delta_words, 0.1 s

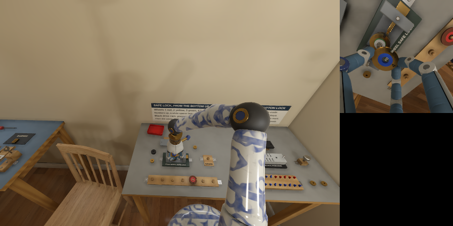R 28 708 450, 0 100 0, 7 0 -100, 30, tips 0 -50 147, 8 5 146, -9 5 145. Base. Camera 805, 0 64 77, 100 0 0

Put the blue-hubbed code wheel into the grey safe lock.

R down 10 away 16 tipaway 0 close 15t500512499i497493497m502494497 B500500500
